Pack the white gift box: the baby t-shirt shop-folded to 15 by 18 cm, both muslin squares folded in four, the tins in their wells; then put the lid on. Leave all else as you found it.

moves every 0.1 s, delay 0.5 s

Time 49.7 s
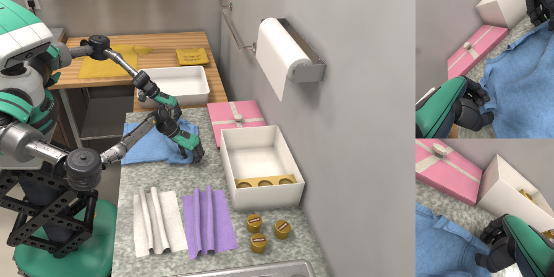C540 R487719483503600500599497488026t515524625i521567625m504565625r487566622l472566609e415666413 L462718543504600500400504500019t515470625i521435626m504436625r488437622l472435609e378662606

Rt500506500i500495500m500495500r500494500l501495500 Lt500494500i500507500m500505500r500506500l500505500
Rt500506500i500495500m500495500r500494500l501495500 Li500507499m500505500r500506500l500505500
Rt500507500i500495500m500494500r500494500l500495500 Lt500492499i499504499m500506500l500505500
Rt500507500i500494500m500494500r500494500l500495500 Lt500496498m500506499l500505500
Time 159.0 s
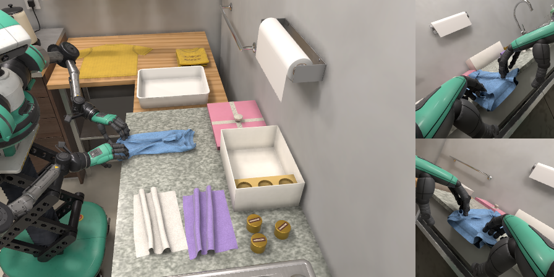C540 R412724485536583542572447544067t515506624i521587625m504589625r487588622l474583611e363675373 L408723514546584469418553523068t515495625i521412625m504412625r487412621l473410609e335674611

R502497502t500504500i500495500m500495500r500495500 L502497499500499500500t500496500i500505500m500505500r500505500
R502497502500501500500t500504500i500495500m500495500r500495500 L502497498t500496500i500505500m500505500r500505500l500504500
R502497501500501500500t500504500i500495500m500495500r500495500 L502497498500499500500t500496500i500505500m500505500r500505500l500505500
R501497501500501500500t500504500i500495500m500495500r500495500 L502497499500499500500t500496500i500505500m500505500r500505500
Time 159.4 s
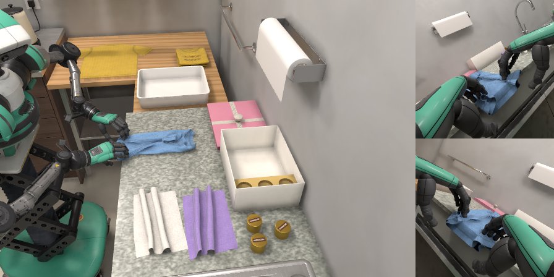C540 R413723486536583541573447543054t515512624i521580625m504583625r487581622l473587610e364676373 L409722514546584470418553522056t515490625i521419625m504418625r487419621l473419609e336674611

R501497502500501500500i500495500m500495500r500495500 L502496499500499500500t500495500i500505500m500505500r500505500l500504500
R501497502500501500500t500504500i500495500m500495500r500495500 L502497499500499500500t500495500i500505500m500505500r500505500l500505500
R501496502500501500500i500495500m500495500r500495500 L502497499500499500500t500495500i500505500m500505500r500505500l500505500
R501496502500501500500t500504500i500495500m500495500r500495500 L502497499500499500500t500494500i500505500m500505500r500505500l500505500
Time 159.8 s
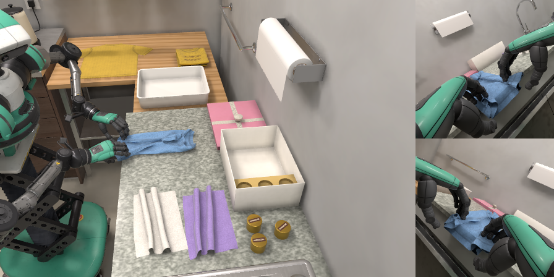C540 R414722487537583541574447542043t515517624i521574625m504577625r487575622l472590609e366676374 L410721513546584471418553521046t515486625i521425625m504424625r487425621l473424609e338674611

R502497502t500504500i500495500m500495500r500495500 L501497498500499500500t500494500i500505500m500506500r500505500l500505500
R502497502500501500500t500504500i500495500m500495500r500495500 L501497498500499500500t500494500i500505500m500506500r500505500l500505500
R502497502t500504500i500495500m500495500r500495500 L502497499500499500500t500494500i500505500m500506500r500505500l500505500
R501497502500501500500t500504500i500495500m500495500r500495500 L502497499500499500500t500494500i500505500m500506500r500505500l500505500
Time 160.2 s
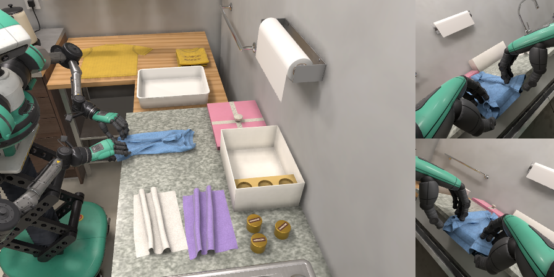C540 R414721488537583540574447541034t515520624i521568625m504572625r488570622l472590609e366676375 L411720513547584471417553520036t515481625i521431625m504430626r487430621l473429609e339675610

R501497502t500504500i500495500m500495500r500495500 L502497499t500494500i500505500m500506500r500505500l500505500
R501497502500501500500t500504500i500495500m500495500r500494500 L502497498500499500500t500494500i500505500m500506500r500505500l500505500
R502497501t500504500i500495500m500495500r500494500 L502497499t500494500i500506500m500506500r500505500l500505500
R501497501500501500500t500504500i500494500m500495500r500494500 Lt500494500i500506500m500506500r500505500l500505500
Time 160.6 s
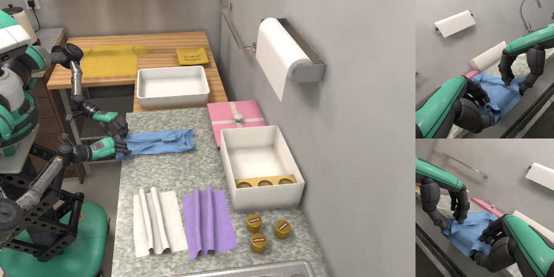C540 R415719489538583540575447540022t515525624i521561625m504565625r488563622l472590609e368676376 L412718512547584472417553518021t515474625i521437625m504437626r487437622l473436609e340675610

Rt500504500i500494500m500495500r500494500 Lt500494500i500506500m500506500r500505500l500506500
Rt500504500i500494499m500494500r500494500 L500499500t500493499i500506499m500506499r500505500l500506500
Rt500505500i500495499m500494500 Lt500492499i500506498r500505500
Rt500505500i500497499m500494500 Li500503499m500502499r500504500
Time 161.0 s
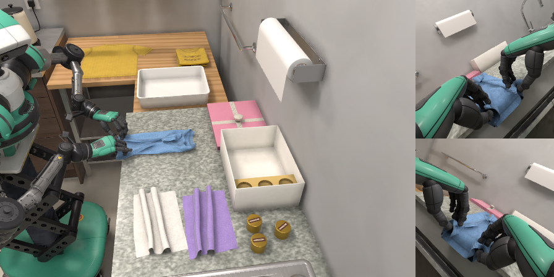C540 R416718489538584539575447539012t515530624i521555626m504559625r488556622l472590609e369677377 L413717512547584473417553517008t515467625i521443626m504445626r487444622l472443609e341675609

Rt500506499m500495499 Lt502478491i498512495m500505497
Rt500508499 Lt505463480i497522490m501509494
R500500499t501514496i499493498m501496498 Lt507455471i496528485m501512492
Rt503530487i498484493m501491495l500499500 Lt508458473m501511494
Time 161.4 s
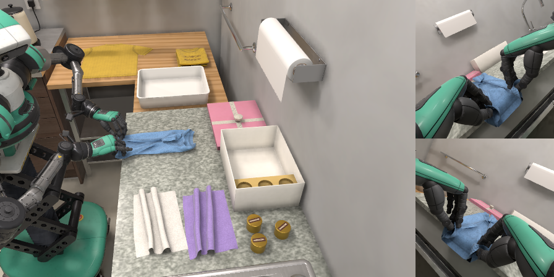C540 R416717490539584539576447538002t515534625i521549625m504552626r488549622l472590609e369677377 L413717512548584473417553517000t515463625i522448626m504451626r487450622l472450610e342675609

Rt506544475i496475487m502486492l500498501
R500500500t506545472i496473485m502485491l500498501
Rl500497501
Rt506543473l500499500
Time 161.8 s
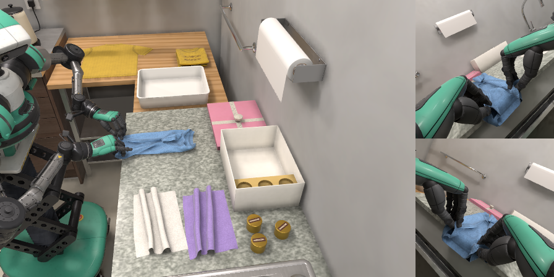C540 R416718489539584539576447538000t515535626i521549625m504549626r488548622l472590609e369677377 L413717512548584473417553517000t514457624i521447626m505454624r487453622l472451609e342675609

Rt506542474 Lt508462475
Li495527486
hold
hold
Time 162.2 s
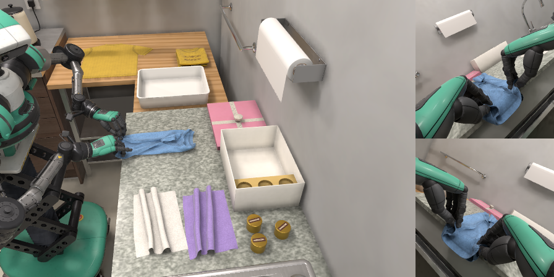C540 R416718489539584539576447538000t515539624i522549625m503548626r488547622l472589609e369677377 L413717512547584473417553517000t513454623i523448626m504453625r487453622l472451609e342675609

Lt508461475i495527485m502513493
hold
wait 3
Lt508466477
hold
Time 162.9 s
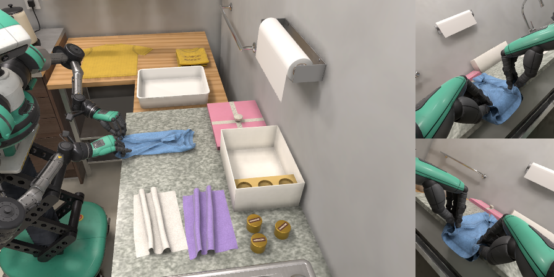C540 R416718489539584539576447538000t516540624i522549625m503548626r488547622l472585610e369677377 L413717512548584473417553517000t513453622i523449626m504453625r487453622l472451609e342675609

Lt508470479i496523487
hold
hold
R502497500500500501500 L502497500500500501500
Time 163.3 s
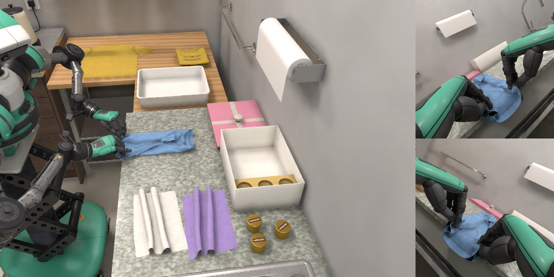C540 R416718489539584539576447538000t516540624i522549625m503548626r488547622l472585610e369677377 L413717512548584473417553517000t513447621i522452625m502452626r487453622l472451609e342675609

R504493501499500502500 L504493500500500502500
R506488501498500503500 L505489501501500504500
R506486501498499505500 L506487502501500505500
R507484501497499505500 L507485502501501506500
R507484501497499505500 L507485501501501506500
R507484502498499505500 L507486502502500505500
R507485501498500505500 L507486502502500505500
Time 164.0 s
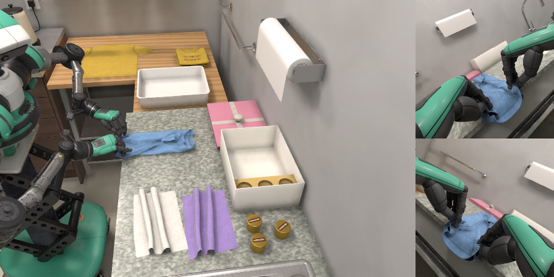C540 R417717489538584539576448538000t516540624i522549625m503548626r488547622l472585610e370676377 L414716512547584473416552517000t513445620i522453625m502451626r487453622l472451609e342674609

R506488501498500504500 L506488501501501505500e507487500
R505491501498500503500 L505491501
R502494501 L502495500500500502500
L500499500
